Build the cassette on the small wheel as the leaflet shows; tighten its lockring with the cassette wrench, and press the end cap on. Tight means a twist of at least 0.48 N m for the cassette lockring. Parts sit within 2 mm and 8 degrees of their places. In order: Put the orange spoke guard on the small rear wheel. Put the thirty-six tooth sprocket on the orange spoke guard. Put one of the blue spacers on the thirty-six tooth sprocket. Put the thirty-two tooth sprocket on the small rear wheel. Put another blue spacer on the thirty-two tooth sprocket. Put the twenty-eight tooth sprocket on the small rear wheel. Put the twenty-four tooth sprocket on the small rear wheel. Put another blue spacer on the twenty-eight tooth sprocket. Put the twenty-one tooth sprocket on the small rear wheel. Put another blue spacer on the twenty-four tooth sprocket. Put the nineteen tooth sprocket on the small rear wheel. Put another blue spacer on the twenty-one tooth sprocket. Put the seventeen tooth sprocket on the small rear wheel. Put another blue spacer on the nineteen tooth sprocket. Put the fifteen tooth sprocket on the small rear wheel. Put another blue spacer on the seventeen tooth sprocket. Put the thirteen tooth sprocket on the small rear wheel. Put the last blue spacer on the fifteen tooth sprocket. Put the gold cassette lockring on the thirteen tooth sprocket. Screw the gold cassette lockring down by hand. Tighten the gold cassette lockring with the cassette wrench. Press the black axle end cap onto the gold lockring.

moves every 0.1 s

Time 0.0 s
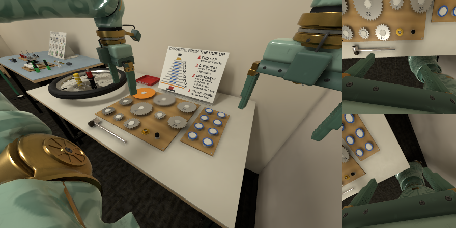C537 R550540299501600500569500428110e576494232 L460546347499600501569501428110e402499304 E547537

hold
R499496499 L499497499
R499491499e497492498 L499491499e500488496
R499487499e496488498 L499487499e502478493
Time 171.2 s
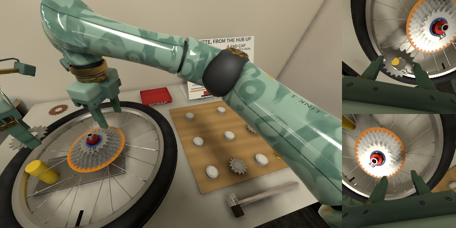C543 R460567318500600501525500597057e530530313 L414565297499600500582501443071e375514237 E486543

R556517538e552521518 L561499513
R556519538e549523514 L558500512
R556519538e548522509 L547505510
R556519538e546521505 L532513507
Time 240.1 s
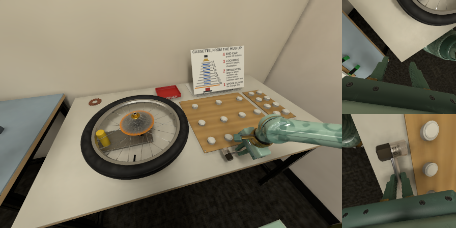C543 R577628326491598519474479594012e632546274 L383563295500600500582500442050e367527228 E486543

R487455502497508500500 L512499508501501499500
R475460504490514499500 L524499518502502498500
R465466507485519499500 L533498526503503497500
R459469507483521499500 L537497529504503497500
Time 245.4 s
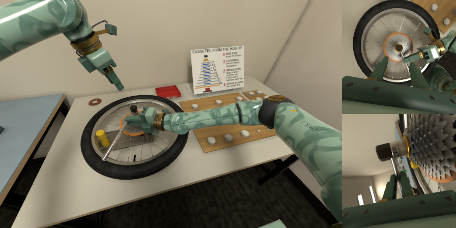C543 R454596340404517521517598496012e574561318 L450559348520596520569500428050e404524278 E486543

R493497499500509500500e481474509
R493498499500509501500e482483506
R493498499500509501500e483490504
R493498499500509501500
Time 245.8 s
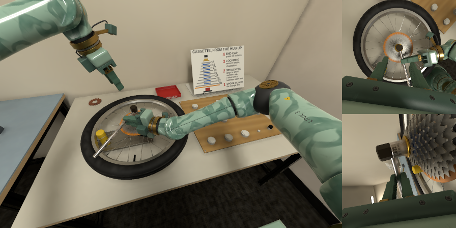C543 R452595341408518536517598494012e567551321 L450558348520596520569500428050e404524278 E486543

R492498500499509501500
R492498500499510501500
R493499500499510501500
R493499500499509501500
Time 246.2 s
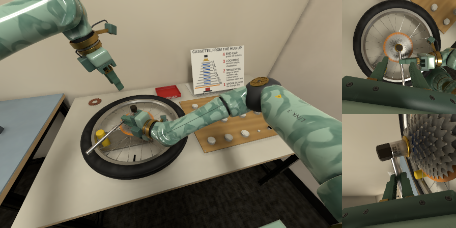C543 R450595342415518549516598492012e560549322 L450558348520596520569500428050e404524278 E486543

R492499501499509501500
R492499501499510501500
R492499502499510501500
R492499502499510502500
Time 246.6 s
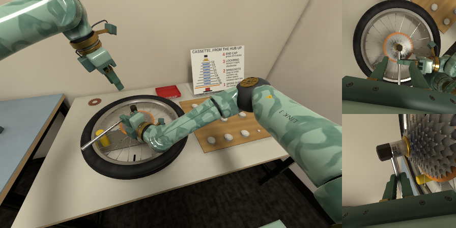C543 R449595344423518561515598490012e553549322 L450558348520596520569500428050e403524278 E486543

R492499502499510502500
R492499502499510501500
R493499501499507501500
hold
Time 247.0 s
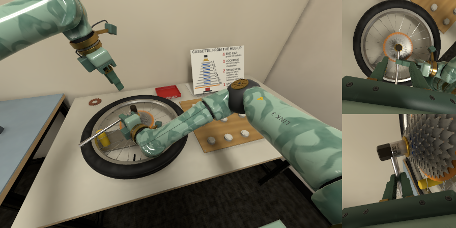C543 R448595345430518570514598488012e547550321 L450558348520596520569500428050e403524278 E486543

hold
R497498498499496502500e503500500 L488501491498499501500
R500497497499493502500 L476502482497498502500
R501495496499493501500 L468502475496496503500
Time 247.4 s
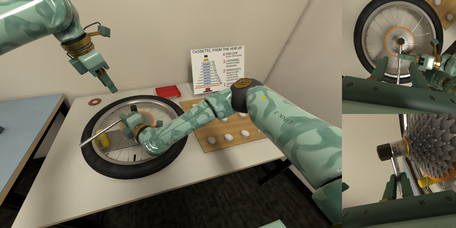C543 R448595344426518565513598488012e549549321 L444559344518597518571500429050e400524275 E486543

R502492495500495501500 L466503472496496504500
R502489496500496501500 L465503470495496505500
R502489496500494500500 L463503470495495504500
R504489494501486500500 L464502470494495504500
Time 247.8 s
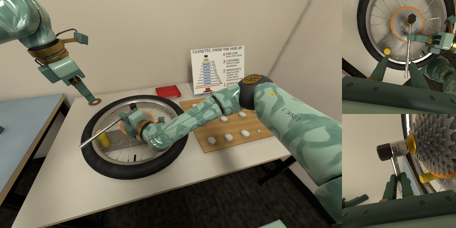C543 R449591343421518559514598489012e554547322 L430561331512598513575500434050e389523266 E486543

R508489493501478501500 L464502470494496504500
R513488493501472501500 L465502471495496505500
R515488492501470501500 L466503472495496505500
R513491494501476501500e537530490 L473502477496496503500
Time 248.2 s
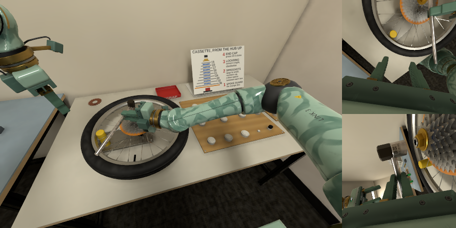C543 R454587339404517523516599496012e571550321 L416562320505600507579500439050e380522255 E486543

R508495497500483501500 L480501483496497502500
R505497500500487500500 L485500487497498502500
R510499505500489499500e505568473 L486501488497499502500
R514498505500489499500e500546479 L485501487498498502500
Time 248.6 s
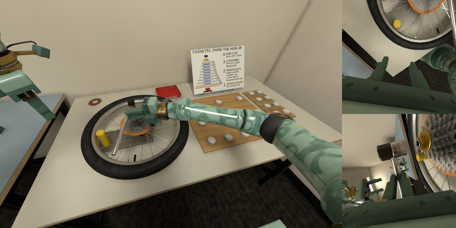C543 R457587340402519503518598499012e578573313 L409563314503600503581499441050e377522250 E486543

R521497500501484494500 L483501485498498502500
R530496496503480488500 L481501484497498503500
R543496494504480481500 L488500489
R552499492505482476500
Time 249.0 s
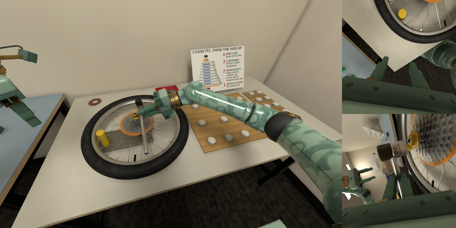C543 R472586338410539479537592510012e582571313 L404563309500600500582500443050e374522245 E486543

R556500490508482475500 L500499499
R557500490510481476500
R558501491511480476500 L500500499
R558503492512479477500
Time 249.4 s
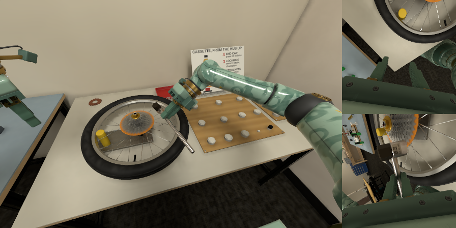C543 R496587335437570466560571536012e590556314 L403563309500600500582500443050e374522245 E486543

R559507492513479479500
R559510491515478481500
R559513491516478483500
R559515492517477484500
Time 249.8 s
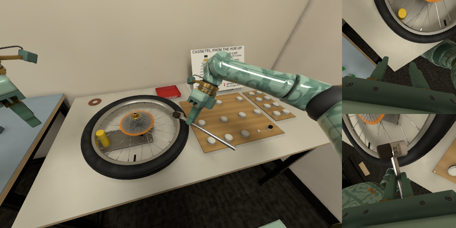C543 R521592333468590469558544569012e598549312 L403563309500600500582500443050e374522245 E486543

R559518493517477486500
R558520493517476487500
R557523492518475490500
R555524492518474493500
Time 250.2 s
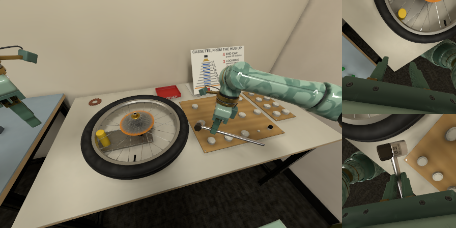C543 R545601330491599487533515593012e610549303 L403563309500600500582500443050e374522245 E486543

R554526492518474495500
R553527493518475496500
R551528493517474498500
R548529493516474499500
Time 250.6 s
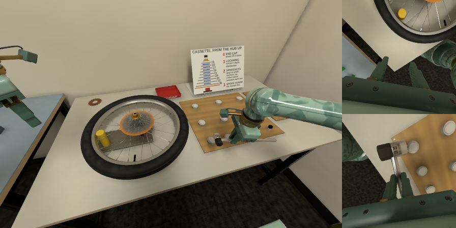C543 R566613328495599510495490599012e626549284 L403563309500600500582500443050e374522245 E486543

R539532493514477501500
R529535494511483502500
R517538496506490503500
R507538498501497504500
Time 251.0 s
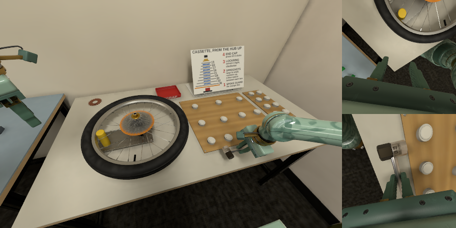C543 R577629326488597520474477594012e633545272 L403563309500600500582500443050e374522245 E486543

R501530499
R499519499500501502500
R498511499
R499508499
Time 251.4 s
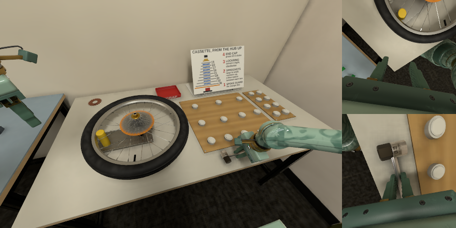C543 R577637326485597520475477594012e632548273 L403563309500600500582500443050e374522245 E486543

hold
R500501499
hold
hold
R500499500500500500500
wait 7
